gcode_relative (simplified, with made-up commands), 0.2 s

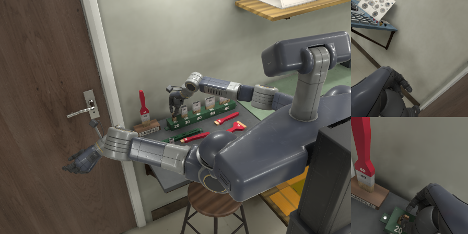R 716 82 87, -4 26 -97, 100 1 -4, 8, tips 15 30 124, 16 63 125, 6 44 69, -10 40 63, -22 39 57. L 577 606 119, 58 68 -44, 77 -63 4, 18, tips 15 -24 125, 16 -70 126, 6 -44 74, -10 -40 66, -21 -39 59. Base. Camera -401 527 959, 74 -30 -60, -42 -90 -7

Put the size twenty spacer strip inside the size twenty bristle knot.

T1 G91 G1 X-1.5 Y1.3 Z5.9 A0.0 B0.0 C0.0 S7.0
T1 M100 (thumb) 0.3 2.8 0.0
T1 M100 (index) 0.1 -1.2 0.0
T1 M100 (middle) 0.0 0.0 2.4
T1 M100 (little) 0.9 0.1 2.3
T2 G91 G1 X0.0 Y0.0 Z0.0 A0.0 B0.0 C0.0 S17.5
